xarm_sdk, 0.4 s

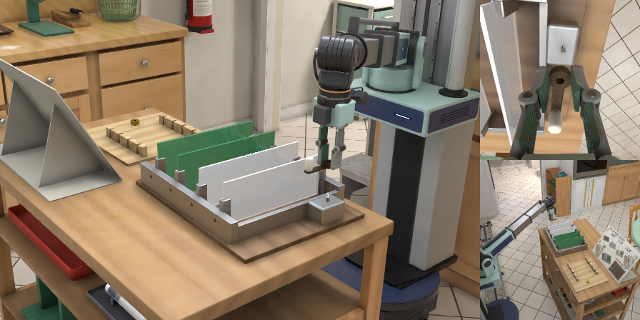R 763 414 151, 0 -1 -100, -9 100 -1, 23. Base. Camera 1710 1287 688, -58 -72 -39, -78 62 1
arm.set_servo_cartesian([763.5, 414.0, 151.5, -179.7, 0.2, -174.7])
arm.set_gripper_position(200)
base.move(0.0, 0.0, 0.0)

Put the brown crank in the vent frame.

arm.set_servo_cartesian([762.8, 417.1, 118.1, -180.1, 0.0, -174.4])
arm.set_gripper_position(0)
